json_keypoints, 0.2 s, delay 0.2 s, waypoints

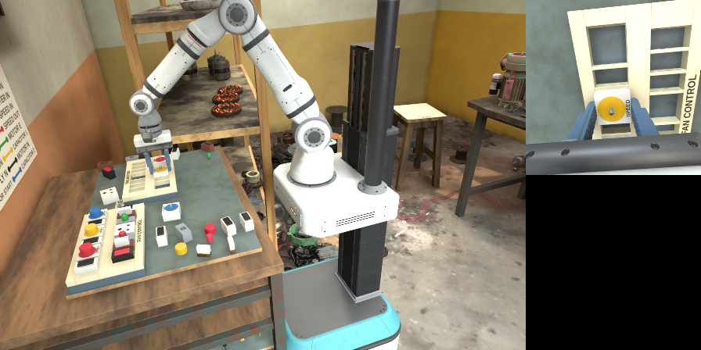R 536 -129 64, -1 0 -100, 100 -2 -1, 45. Base. Camera 485 962 566, -23 -85 -47, -95 30 -7
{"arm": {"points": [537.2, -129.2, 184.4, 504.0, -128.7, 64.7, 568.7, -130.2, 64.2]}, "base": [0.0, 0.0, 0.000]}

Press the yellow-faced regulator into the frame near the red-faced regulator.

{"arm": {"points": [537.0, -129.3, 182.4, 498.9, -128.4, 62.7, 573.7, -130.5, 62.2]}, "base": [0.7, 0.0, 0.000]}
